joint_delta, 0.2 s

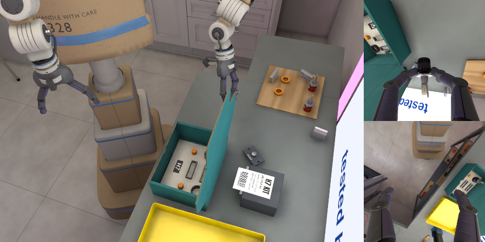R joints 119 0 -95 92 -84 28 92, 343 -51 338, 0 0 -100, 0 100 0, 126, tips 0 -74 146, 0 74 147. L joints 80 95 -105 140 -53 -37 84, 267 437 151, 40 6 -91, -72 64 -27, 24, tips 0 20 146, 0 -20 146. Torso joints 613. Base. Camera 950 209 985, -60 4 -80, 17 98 -7

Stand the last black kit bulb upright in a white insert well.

R500500500501500500500500 L497400515511484467537485t500487495i500518493 B500500500
